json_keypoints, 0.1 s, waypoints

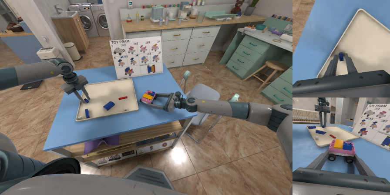R 594 68 821, 25 91 -34, 96 -26 0, 95. L 497 522 828, 0 0 -100, 91 -42 0, 30. Base. Head 12 49. Camera 131 17 1377, 64 13 -75, 20 -98 0
{"right": {"points": [564.2, -40.8, 862.1, 538.6, 83.1, 820.8, 649.4, 52.7, 820.7]}, "left": {"points": [497.1, 522.4, 947.9, 519.2, 511.8, 827.8, 474.0, 532.5, 828.0]}, "base": [0.0, 0.0, 0.000], "head": [0.202, 0.851]}

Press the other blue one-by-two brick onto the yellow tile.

{"right": {"points": [564.4, -40.9, 862.1, 543.0, 81.2, 820.0, 644.3, 53.8, 819.8]}, "left": {"points": [496.9, 521.6, 943.9, 506.0, 517.9, 823.9, 487.8, 526.3, 823.9]}, "base": [0.2, -0.8, -0.001], "head": [0.191, 0.851]}
